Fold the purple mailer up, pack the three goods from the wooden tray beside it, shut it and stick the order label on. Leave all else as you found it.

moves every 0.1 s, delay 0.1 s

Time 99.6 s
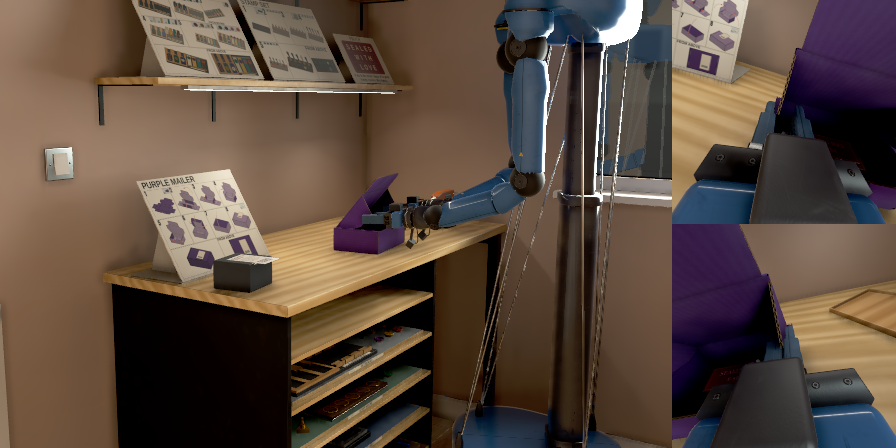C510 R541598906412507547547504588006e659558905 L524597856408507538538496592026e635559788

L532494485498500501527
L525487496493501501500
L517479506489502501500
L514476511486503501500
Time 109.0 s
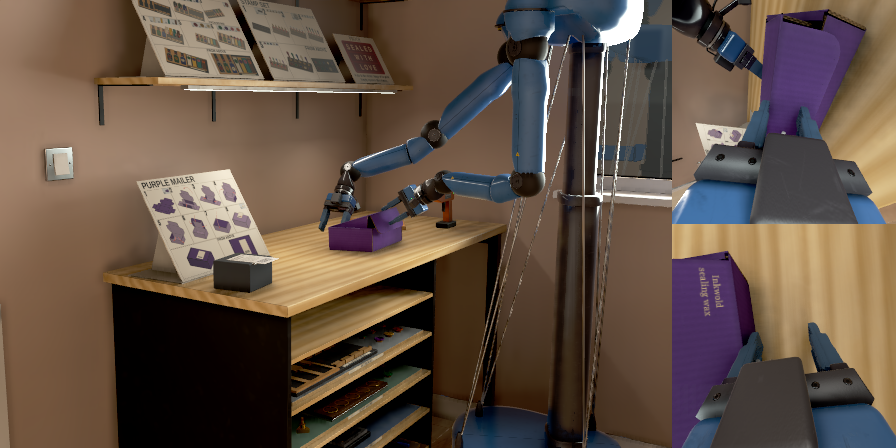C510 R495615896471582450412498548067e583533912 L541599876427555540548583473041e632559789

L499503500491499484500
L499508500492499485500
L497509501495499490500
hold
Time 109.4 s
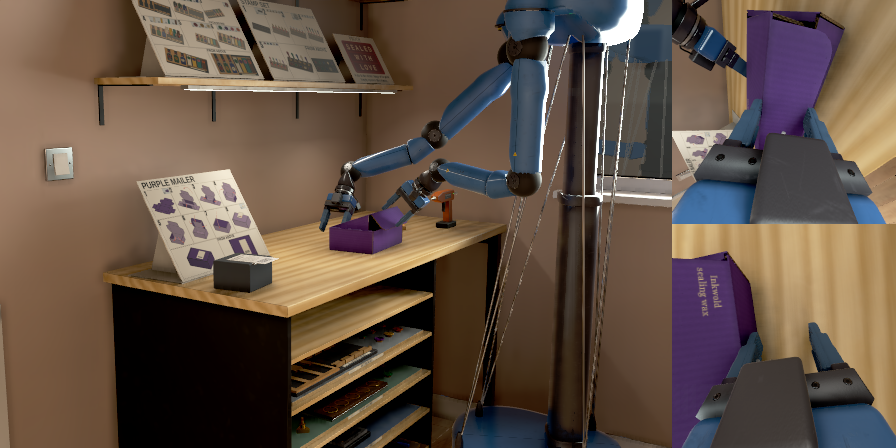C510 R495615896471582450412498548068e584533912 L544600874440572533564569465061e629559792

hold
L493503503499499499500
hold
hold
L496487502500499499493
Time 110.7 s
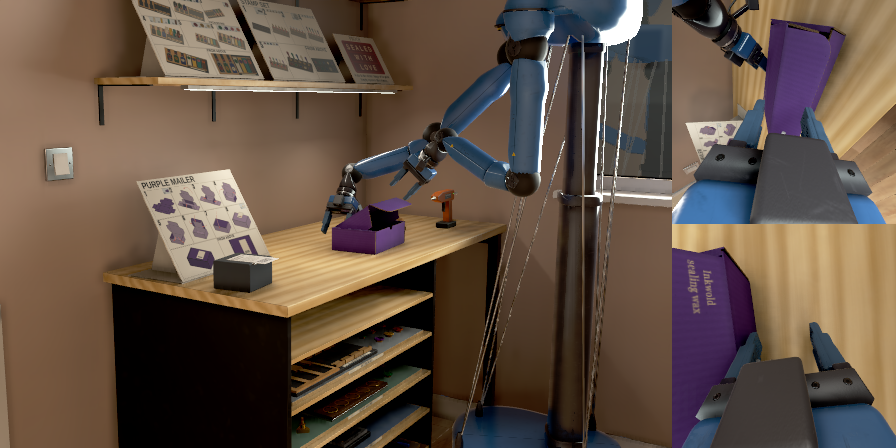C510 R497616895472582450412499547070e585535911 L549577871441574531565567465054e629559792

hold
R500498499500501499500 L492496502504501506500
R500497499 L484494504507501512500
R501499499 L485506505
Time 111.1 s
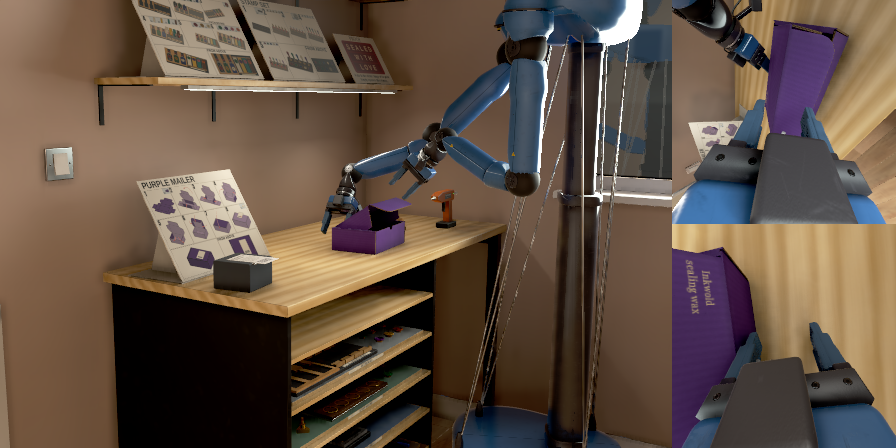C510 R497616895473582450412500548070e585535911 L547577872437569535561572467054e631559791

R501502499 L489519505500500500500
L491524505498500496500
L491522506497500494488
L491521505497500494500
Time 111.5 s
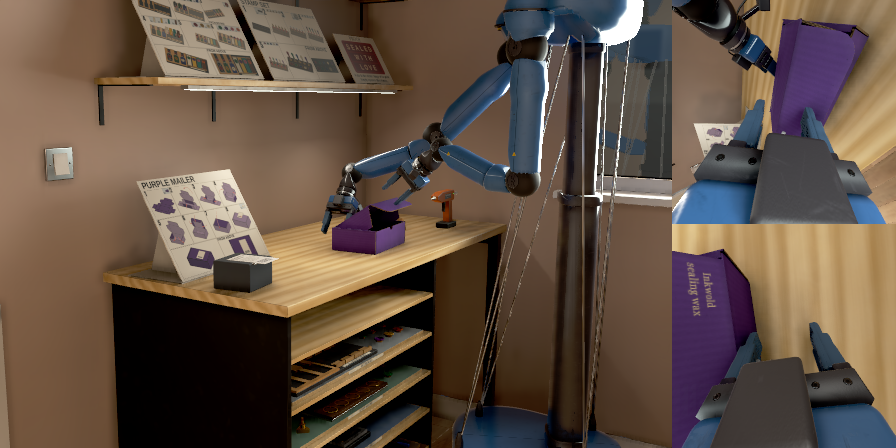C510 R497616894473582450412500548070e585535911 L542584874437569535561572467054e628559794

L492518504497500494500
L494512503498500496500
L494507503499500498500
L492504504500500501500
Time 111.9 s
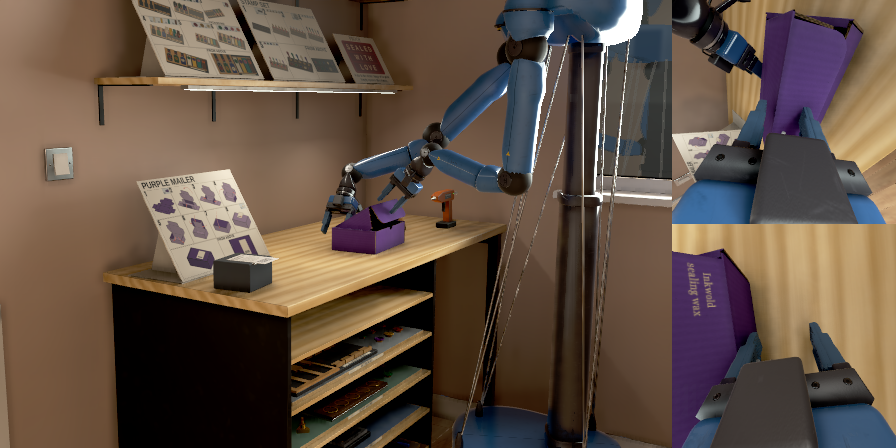C510 R497616895473582450412500548070e585535911 L539591876442575532566566464042e624559798

L491504505502500503500
L491504505504500506500
L492504504504500509500
L496506502505500511500
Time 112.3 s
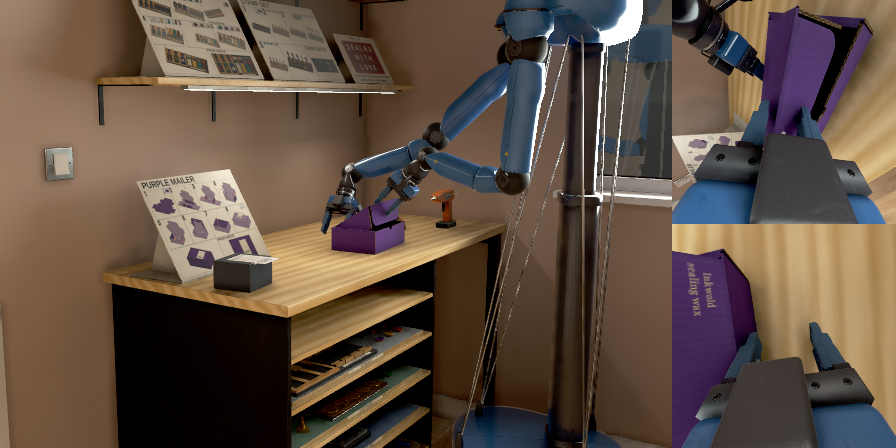C510 R497616895473582450412500548070e585535911 L536593878438571534562570466042e625559798

L501509500506500512497
L504514498506500511509
L505516497505500509500
L506512497
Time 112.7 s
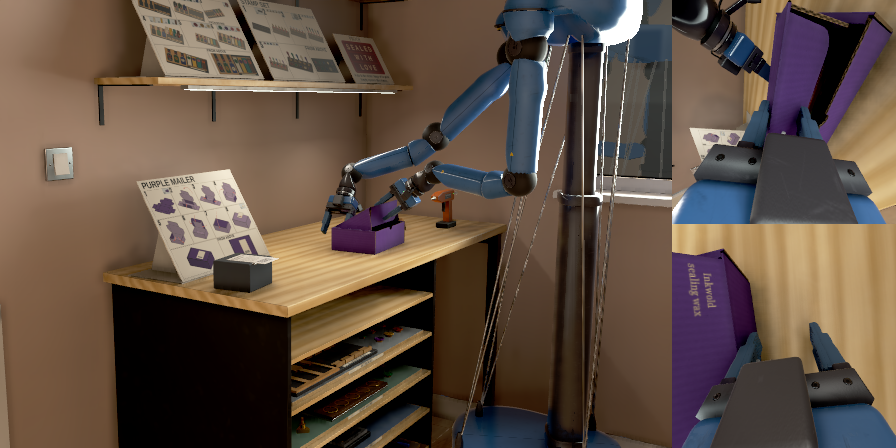C510 R497616895472582450412500548070e585535911 L536597877428557539550582473040e629559792

L506506497500500500505
L507501496497500494500
L509497495494500488516
L510499495492500485500
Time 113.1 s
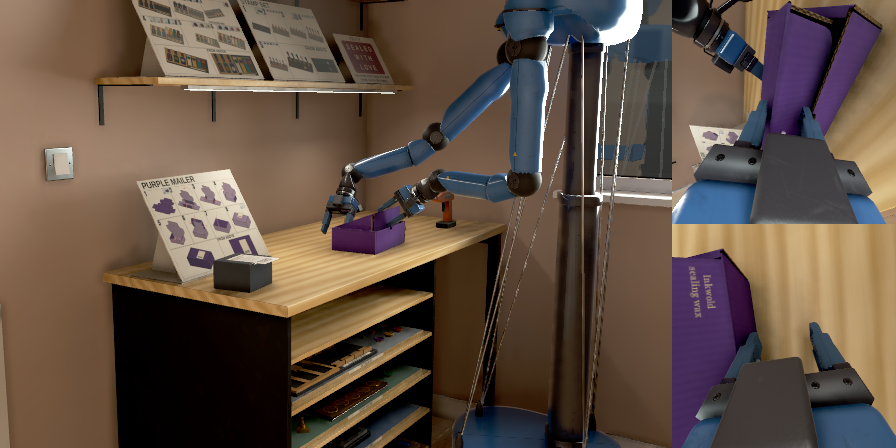C510 R497617894473582450412500548070e585535911 L539599876430561538553579471053e630559792

L510505495492500486500
L506504497496500491500
L502502499
hold
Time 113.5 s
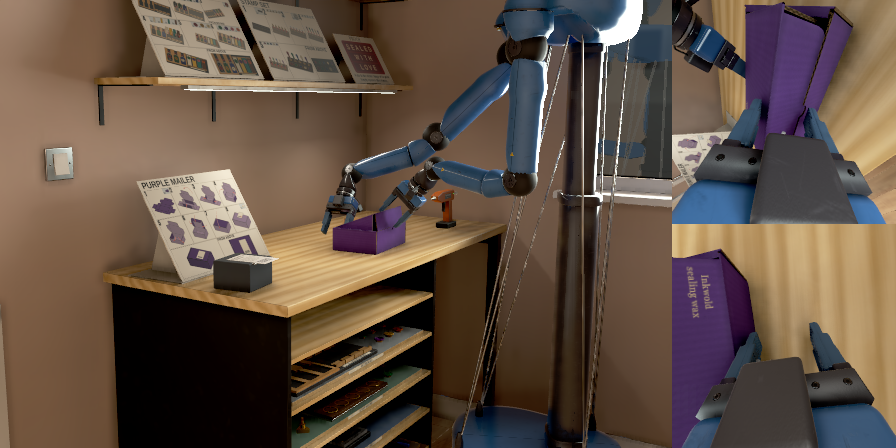C510 R497617894473582450412500548070e585535911 L542600874441574532565567465062e628559794

hold
hold
L504509498
L507518496
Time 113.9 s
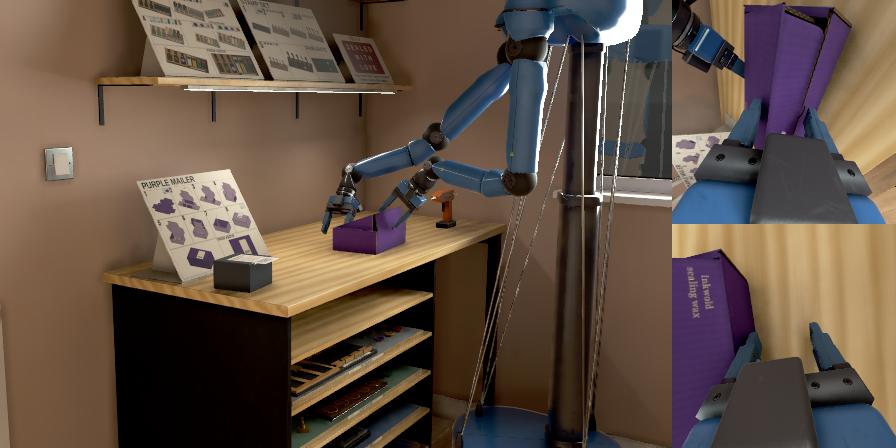C510 R497617894473582450412500548070e585535911 L542600874441574533565567465062e628559794

L507523496
L505523497
L503519499
L501514500
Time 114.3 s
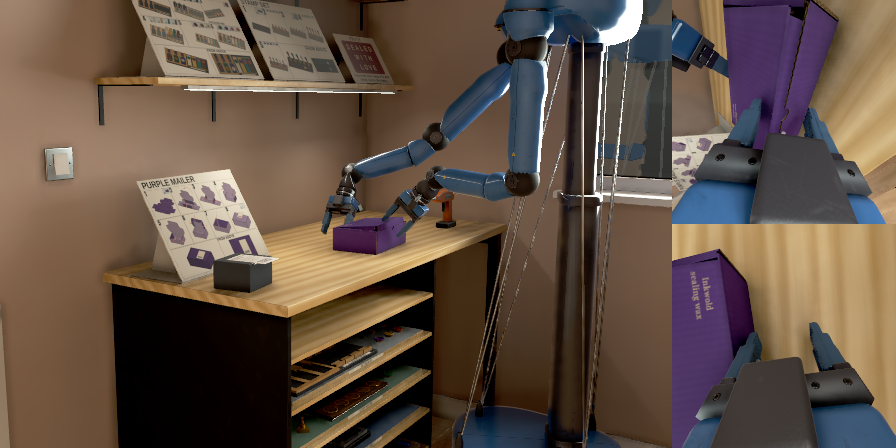C510 R497617894473582450412500548070e585535911 L544610873441574532565567465062e629559792

L500508500
hold
hold
R501481510 L508484495
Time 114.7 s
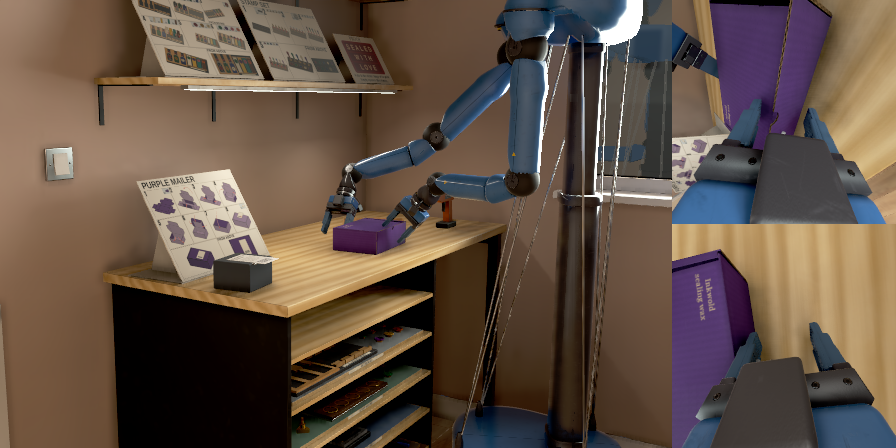C510 R498616894473582450412500548070e585535911 L544613873441574533565567465063e629559792

R503461521 L516467491
R510455528 L519457491
R515458529501501500460 L519457490
R512473519511506502460 L521466482501500501500
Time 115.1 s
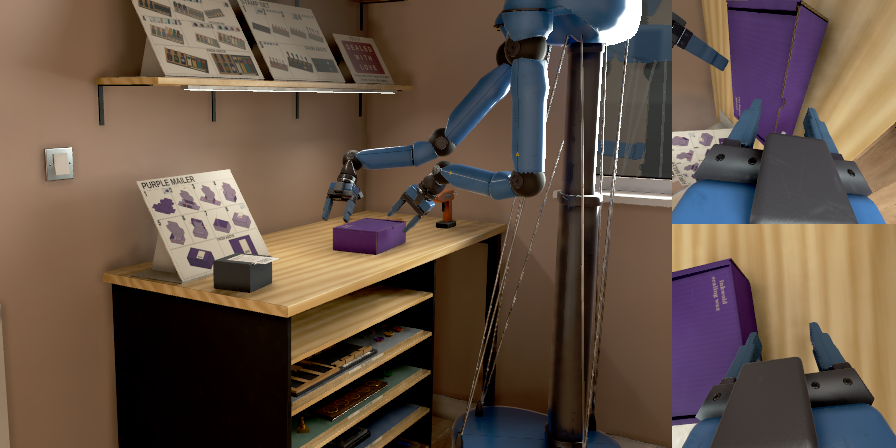C510 R500601904472582451412500548070e594542914 L551599869442574532566567465062e634559786

R505490507524511504460 L523476473502500502500
R502496499531515506500 L524481467503500503500
R502493497532516508464 L524482465504500503500
R503491497532516509500 L525482466504500503500
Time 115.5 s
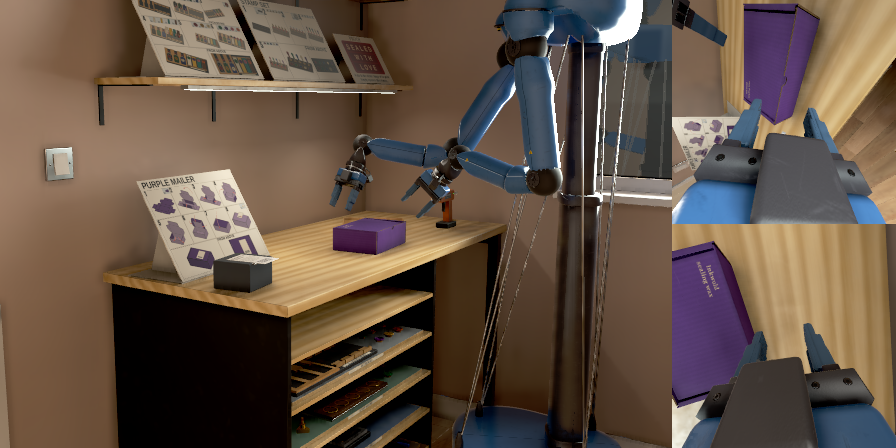C510 R503596907461591488423475559040e606550903 L561588857439572535563570467062e645554771

R504491499532516510500 L525482467503500503500
R506491500531516511500 L525482468503500502500
R506491500529516510500 L524483470503500502500
R503493500519510507500 L515489481
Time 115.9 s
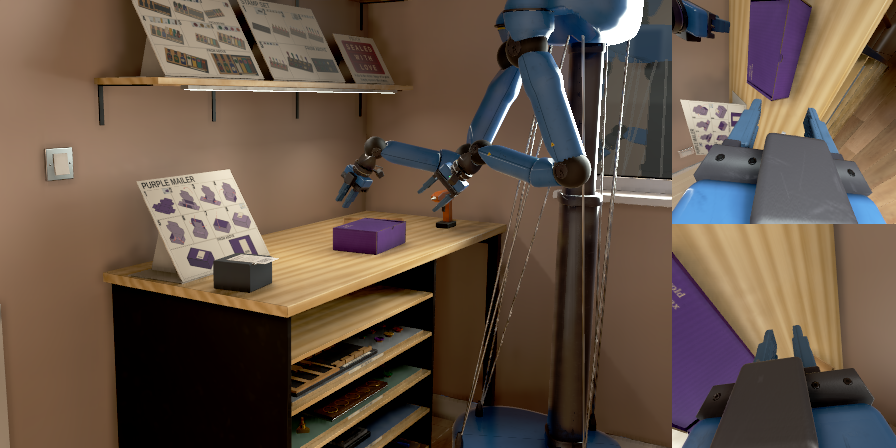C510 R505592906452578540444438554026e611552894 L572580842437567539561574471062e658544754

R500496500
L499500500
hold
hold
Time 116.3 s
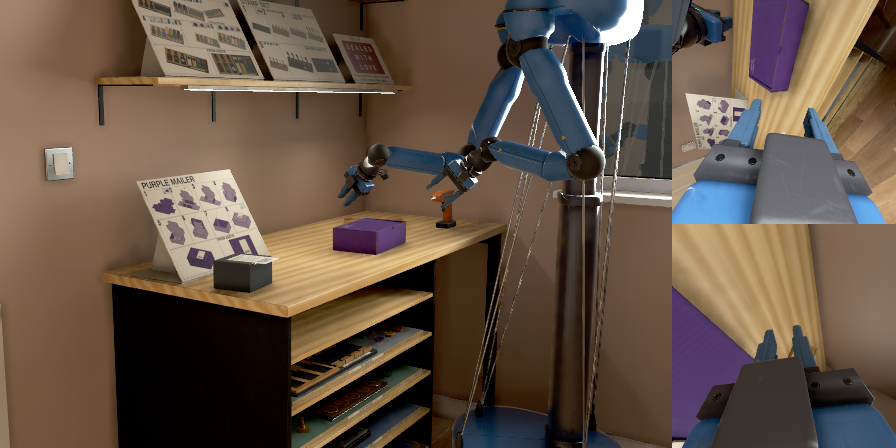C510 R505590906452571552449430550026e612552893 L574578839437567539560574471062e660543752

hold
hold
hold
hold
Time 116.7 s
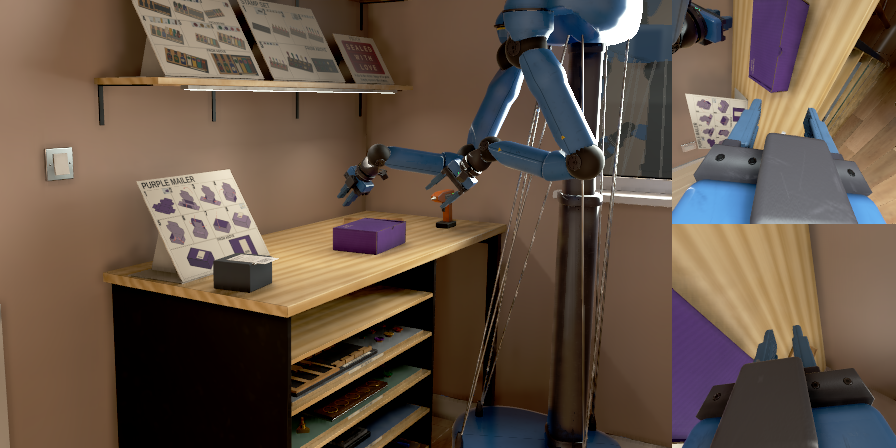C510 R505590907452571552449430550026e611552893 L574578839437567539560574471062e660543752

hold
B500505503
B500515509
B500526517
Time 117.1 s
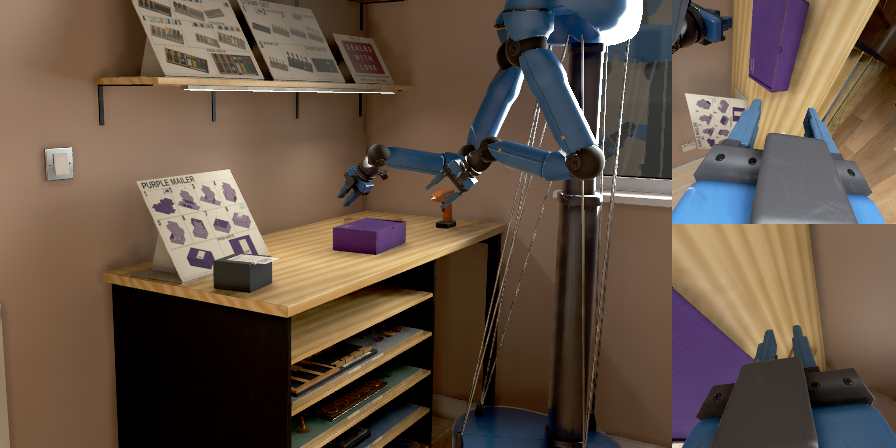C510 R505590905452571551449430550026e610552890 L574578838436567539561574472062e660543749

B500535523
B500543527
B500548530
B500550531
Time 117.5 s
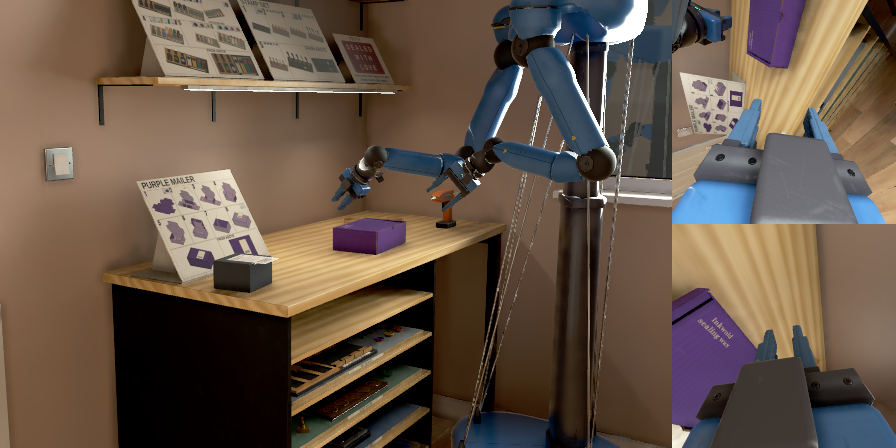C510 R498590877448571547445430546026e604552868 L572578815434567534563574476062e665543732

B499548531
B499545529
B499539526
B500531521
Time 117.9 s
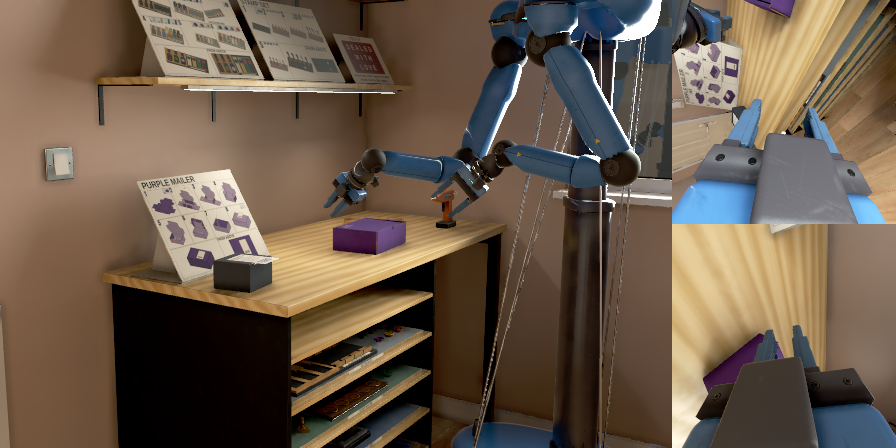C510 R493590840444571543441430540026e600552843 L573578785431567528564574482062e673543713

B500522515
B500512508
L499500504 B502505504
B508505507
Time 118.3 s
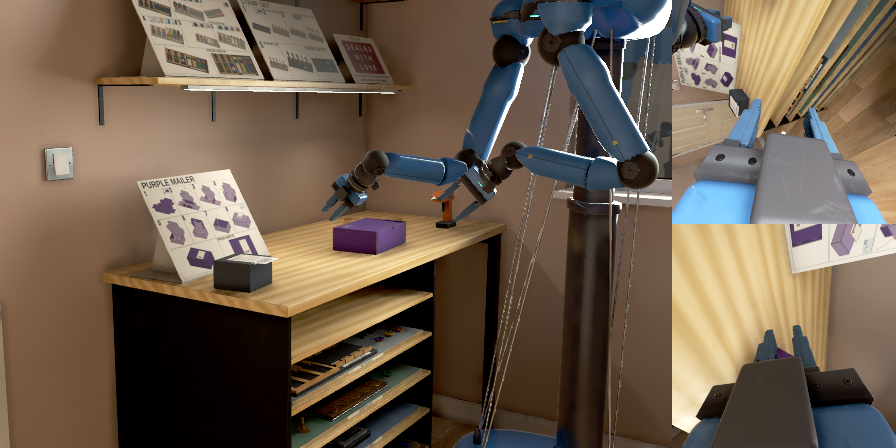C510 R492590825442571541440430538026e598552835 L574578773430566525565574485062e676543707

B515512513
B522519520
L497502494501500500500 B528525526
L497502492 B533529530
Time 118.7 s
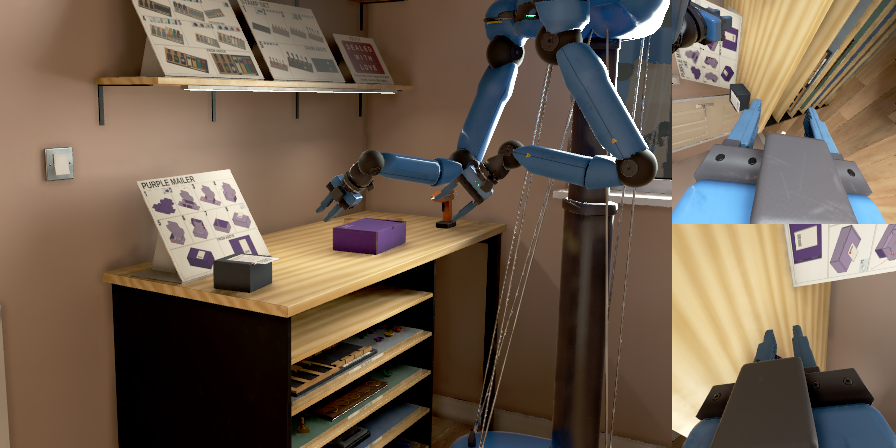C510 R484590814440571537438430536026e588552824 L568578766428566521565575487062e672543701

B535531532
B534531532
B531528530
B528524526
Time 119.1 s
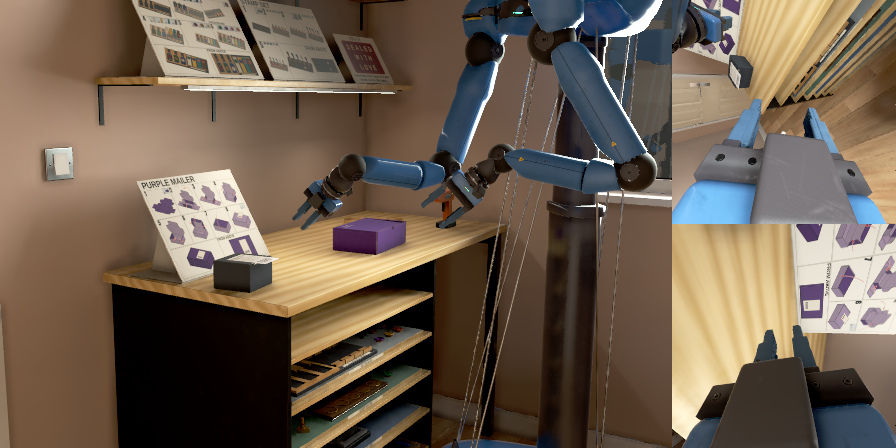C510 R468591780437571532435430529026e571552803 L557579741427566515566574495062e667543689

B523519522
B516514516
B509508509
hold
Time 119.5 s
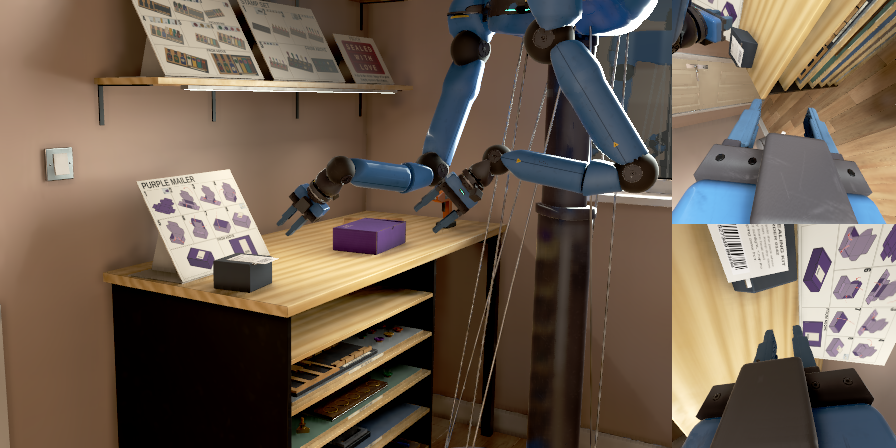C510 R461591761436571528433430525026e564552791 L551579727426566510567575499062e665543683

hold
hold
hold
hold
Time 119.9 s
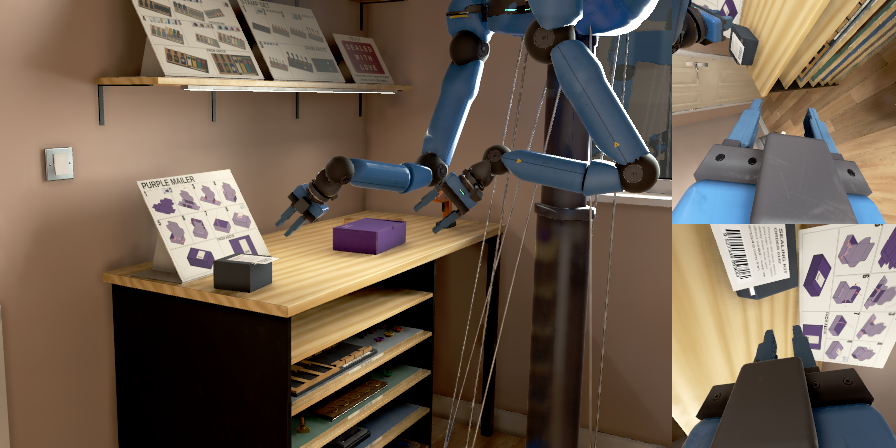C510 R462590762435571528433430525026e564552792 L552578728426566510566575498062e665543683

hold
hold
hold
hold
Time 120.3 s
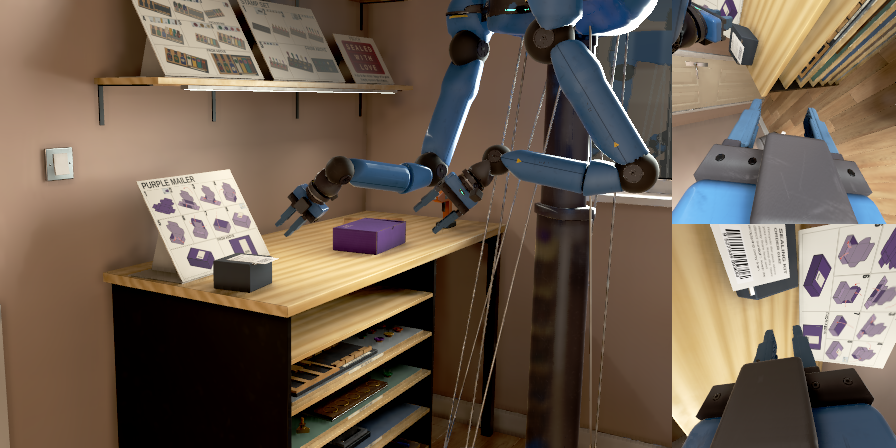C510 R461590760435571528433430525026e564552792 L552579727426566510567575499062e665543683

hold
R506504478500494516500
R512510454501487531500
R516512448501485532500
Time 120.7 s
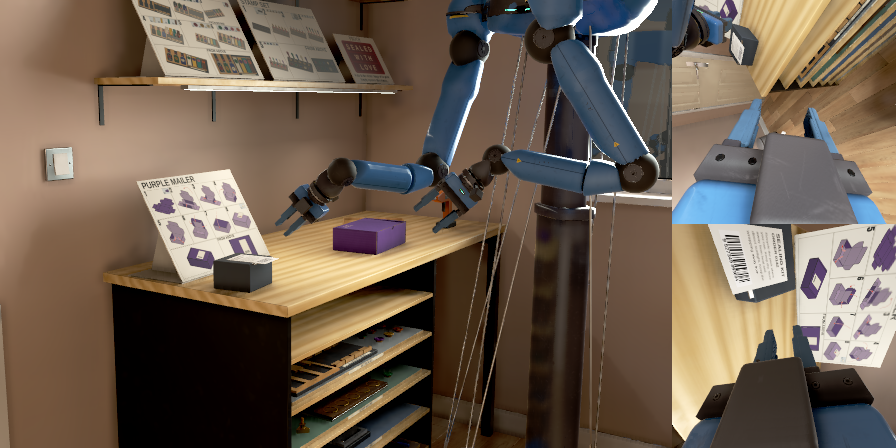C510 R462592755423560524444420521026e570554792 L552578728426566510567575498062e665543683

R515511451500485529500
R513510462500487522500
R507506481500492510500
hold
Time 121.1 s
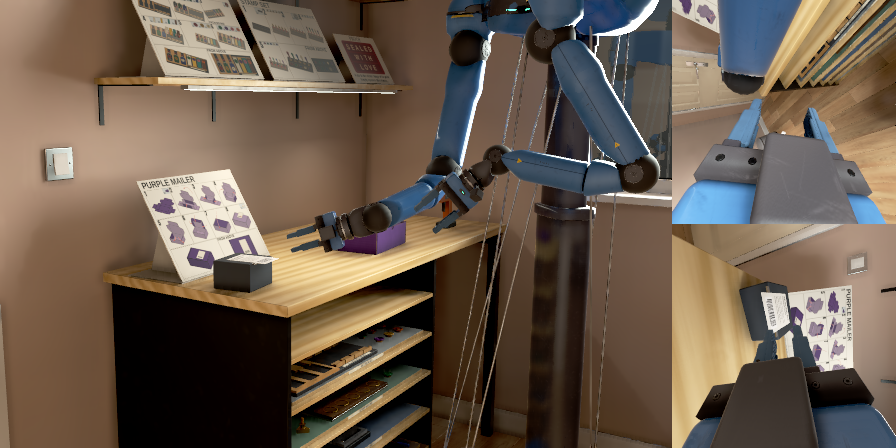C510 R468596736404527508474404511026e573554790 L552578727426566510566575499062e665543683

hold
hold
hold
hold
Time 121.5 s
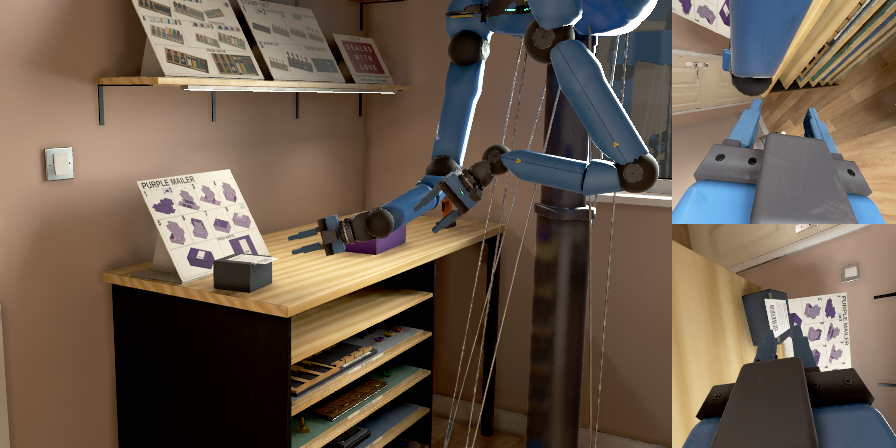C510 R468596736404526507474404511026e573554790 L552578727426566510567575498062e665543683

L501499499
R500500500
hold
hold
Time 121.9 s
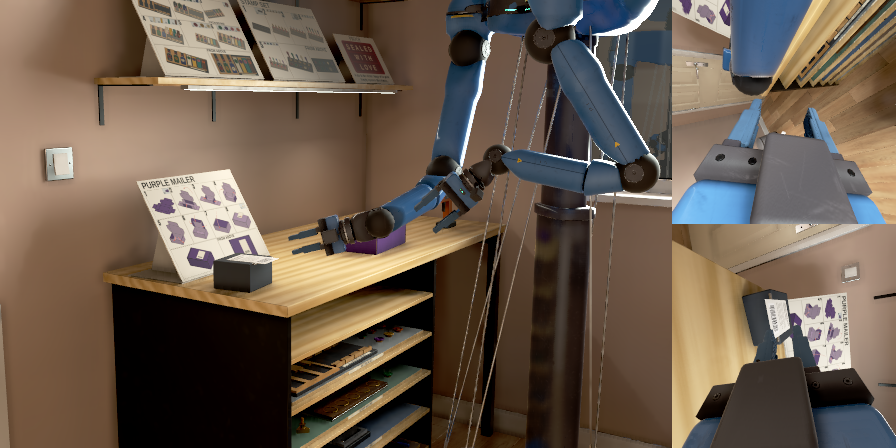C510 R468596736404526507474404511026e573554790 L552578727426566510567575499062e666542683

R488514501500500501500
R477527501500499501500
R473523501
R474513501499499500490
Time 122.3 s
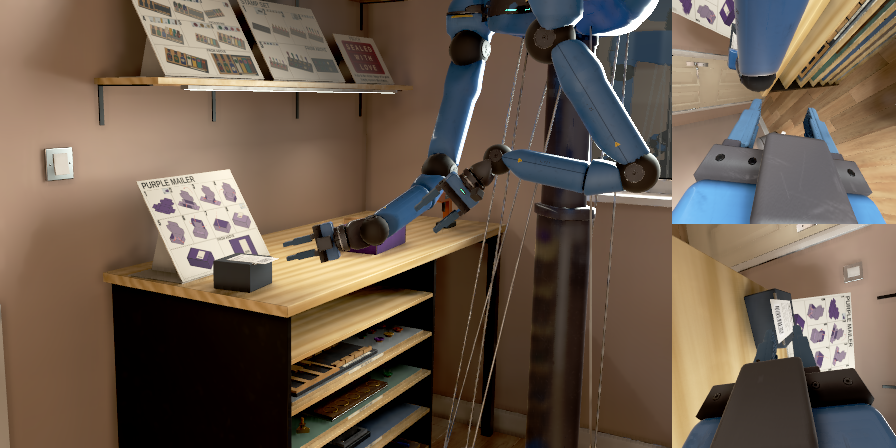C510 R461603737403525506475404511026e565550784 L552578727426566510566575499062e666542683

R479505501
R486501501500500499500
R494500501
hold
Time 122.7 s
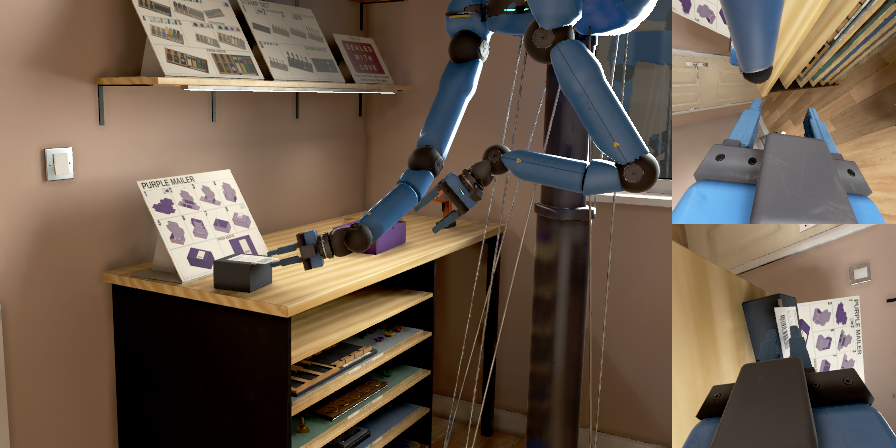C510 R453606737404526505475404511016e558546780 L552578727426566510567575499062e666542683

hold
R500500500500500500484
hold
hold
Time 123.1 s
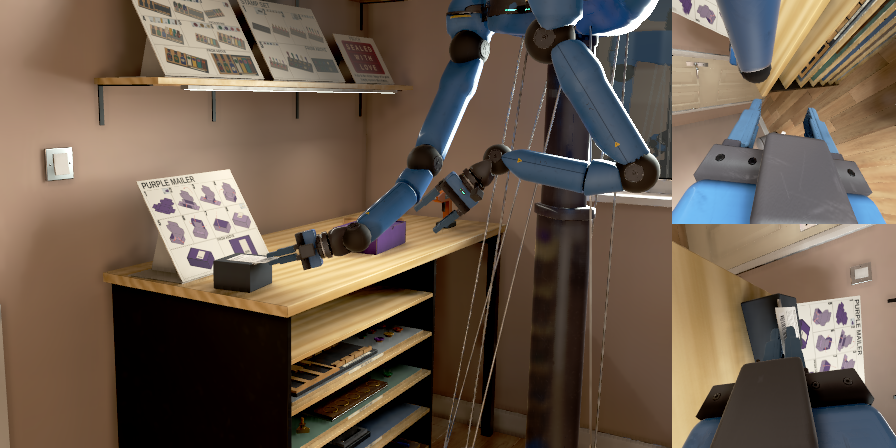C510 R453605737403525506476404511001e558546780 L552578727426566510566575499062e666542683

hold
hold
hold
hold
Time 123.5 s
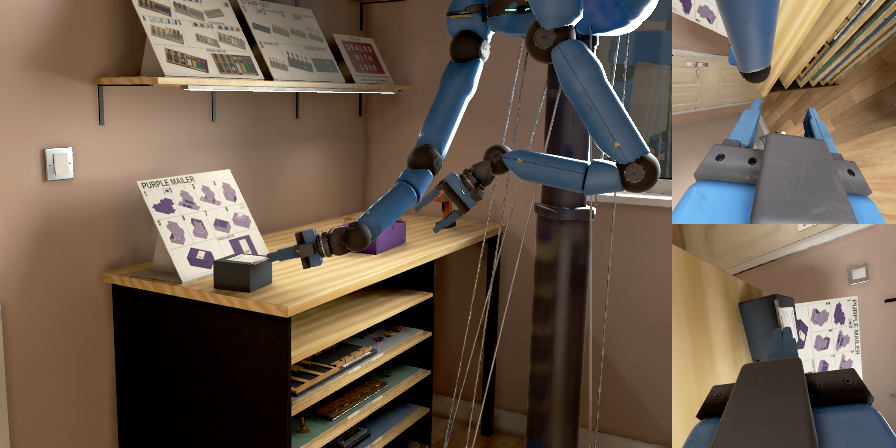C510 R453605737403525506476404511000e558546780 L552578727426566510566575499062e666542683

R505489499
R511474499
R519467499
R520466500
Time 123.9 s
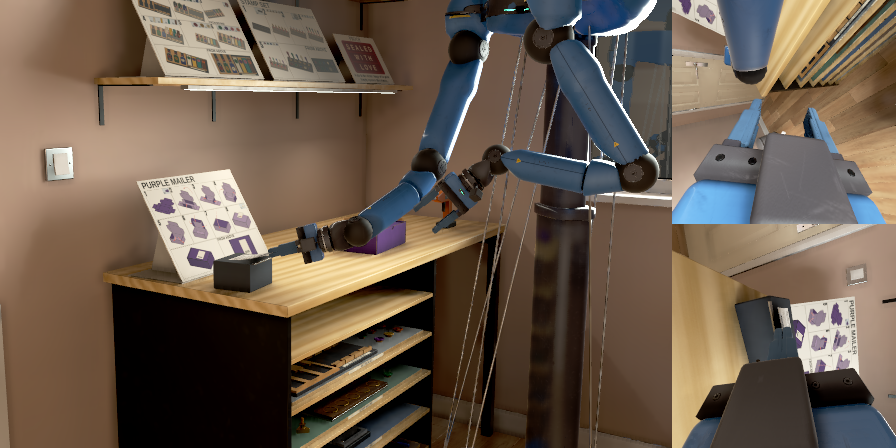C510 R456598737404526505475404511000e567552787 L551578727426566510567575499062e666542683

R513466500
R504469500
R499482500
R498495500
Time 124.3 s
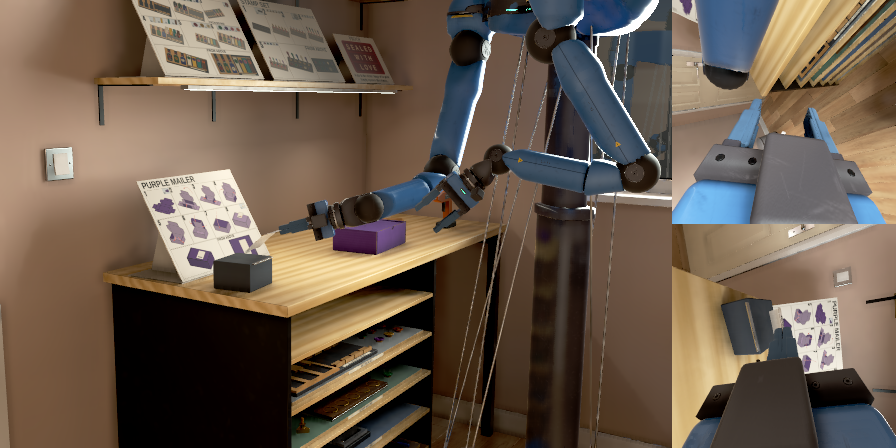C510 R461584737404526505475404511000e572554791 L552578727426566510566575499062e666542683

hold
R500499500
hold
B495496496
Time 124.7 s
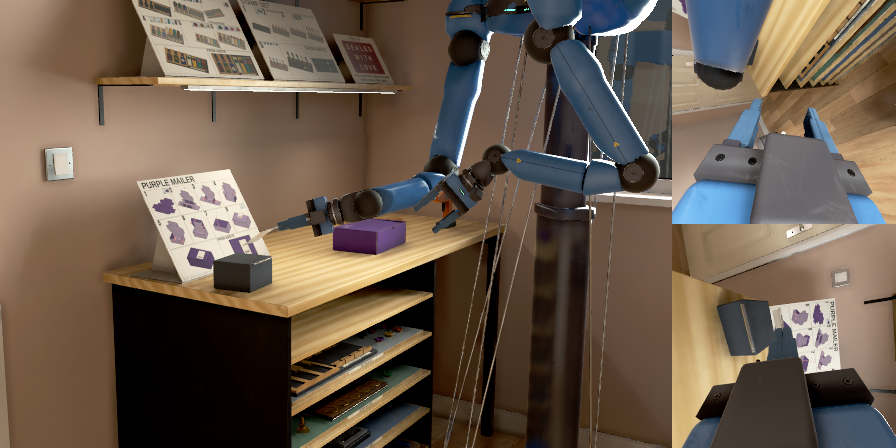C510 R460584737404526505475404511000e571554790 L552578727426566510567575499062e666542683

B487490488
B478483480
B471478474
B465473469
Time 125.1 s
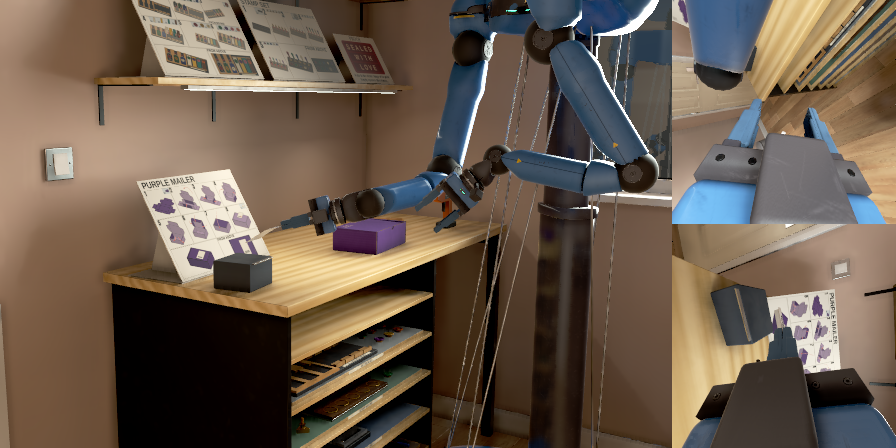C510 R464584749404526510475404512000e579554802 L555579736427566514567574496062e668542689

B462471466
B462471466
B464473467
B468477471
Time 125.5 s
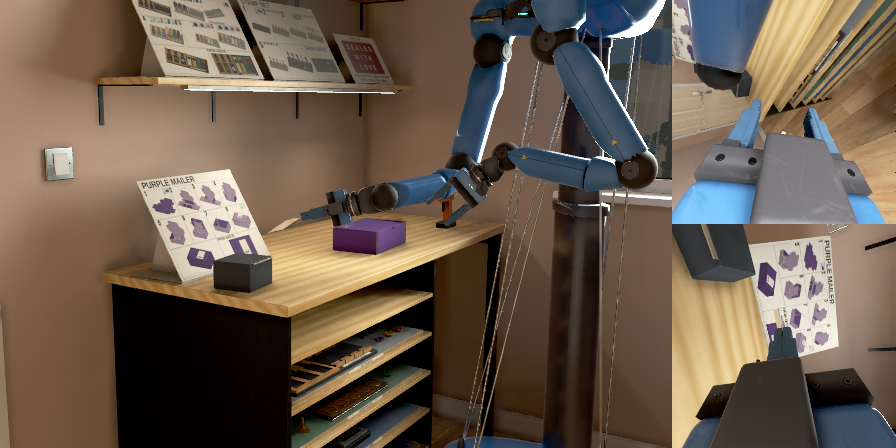C510 R477583784405526519477404515000e597554823 L567578761428566521565575489062e673542701

B475481476
B483487483
B492493491
B498495496
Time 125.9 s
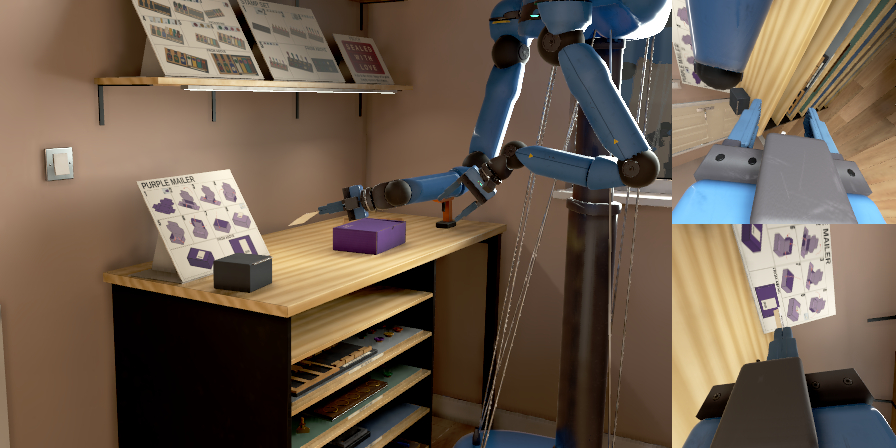C510 R487583804407526525478404517000e607554832 L575578775429566525564575484062e676542707

B500489493
B500477486
B499465478
B498456473
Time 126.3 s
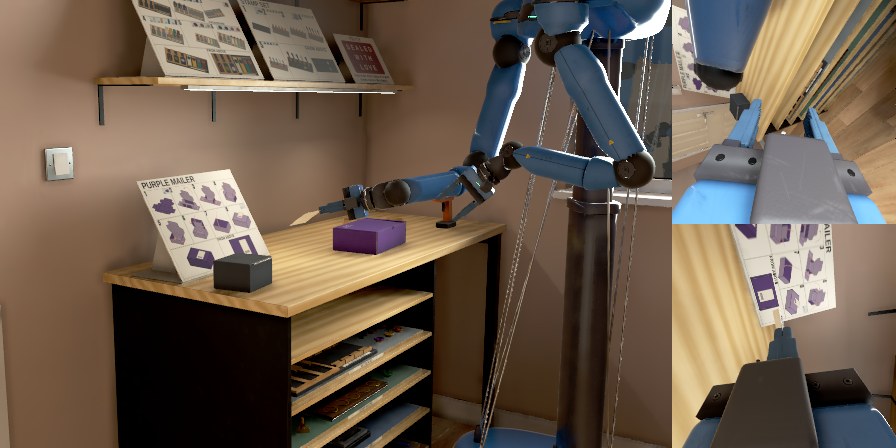C510 R486584813408526529478404516000e607554843 L573579781431566528564575483062e672542715

B497451469
B497448467
B497449467
B498453469
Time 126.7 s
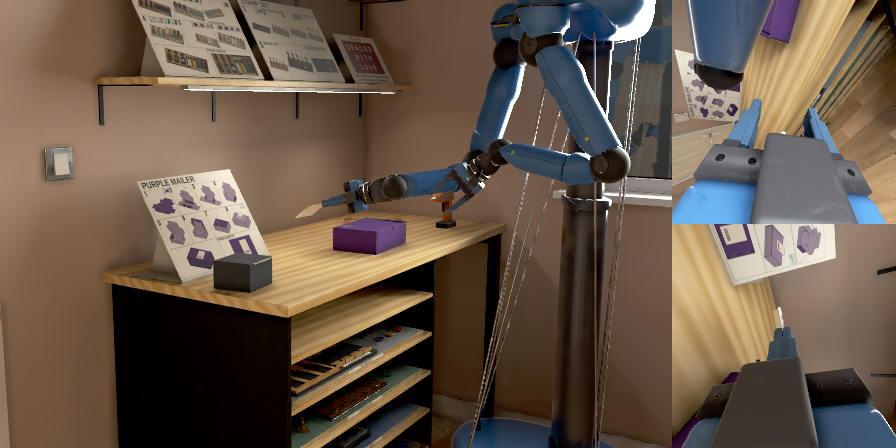C510 R490584854411526537480404520000e613554870 L573578814433566534562575476062e664542736

B498460473
B499467478
B499477484
B500487491
